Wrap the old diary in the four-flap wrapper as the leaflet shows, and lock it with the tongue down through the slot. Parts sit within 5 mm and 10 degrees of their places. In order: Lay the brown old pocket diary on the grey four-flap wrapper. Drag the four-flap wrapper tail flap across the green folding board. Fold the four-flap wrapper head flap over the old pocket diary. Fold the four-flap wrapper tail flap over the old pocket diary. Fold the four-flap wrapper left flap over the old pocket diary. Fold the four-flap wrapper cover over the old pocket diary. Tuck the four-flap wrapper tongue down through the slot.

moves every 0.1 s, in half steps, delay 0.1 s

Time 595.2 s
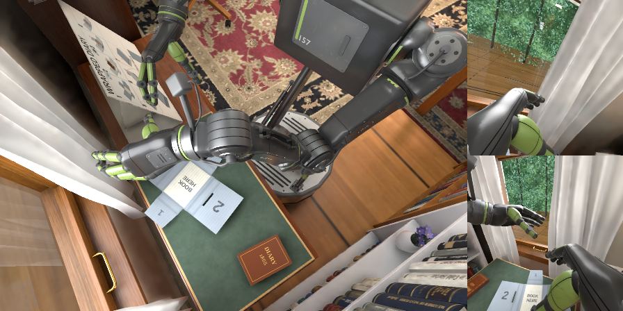C566 R464621345529576441423483439096t515488623i521606624m504606625r487607622l472604602e447625458 L445612308436552557568503573096t515512623i521394624m504394625r487393622l472396602e541645318

B509480500
R505502508 B505488500
R498506506
hold
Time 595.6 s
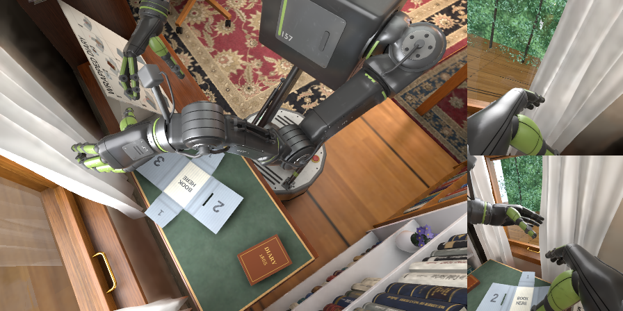C566 R457621348529576441423483439096t515488623i521606624m504606625r487607622l472604602e437624462 L438611311436551557568503573096t515512623i521394624m504394625r487393622l472396602e531645321

hold
hold
R489508511
hold
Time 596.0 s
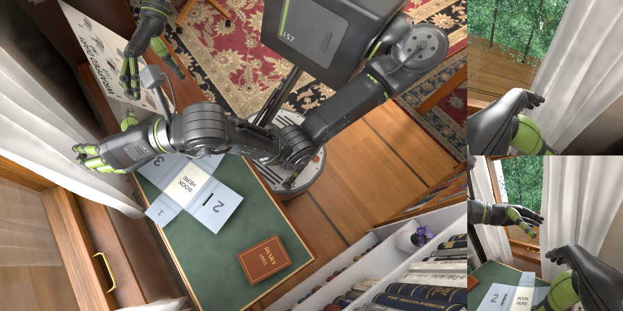C566 R457621348529576441423482439096t515488623i521606624m504606625r487607622l472604602e437624462 L438611311436551557568503573096t515512623i521394624m504394625r487393622l472396602e531645321

R495508508
hold
hold
hold
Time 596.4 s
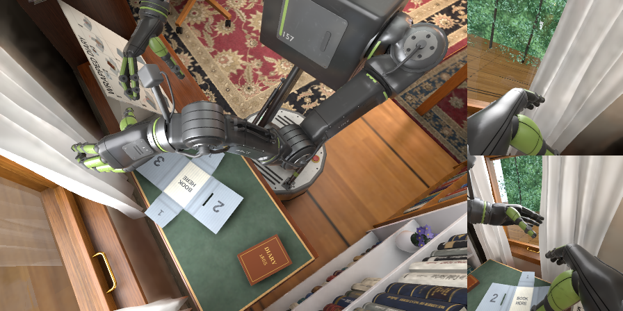C566 R457621348529576441423482439096t515488623i521606624m504606625r487607622l472604602e437624463 L438611311436552557568503573096t515512623i521394624m504394625r487393622l472396602e530645321

L498500504
Li499500500m500505500r500501500
Li497500500m500529496r500518501l500505503
Li496500500m501553477r501547490l503533506
Li495500500m502551460r502562461l507560489
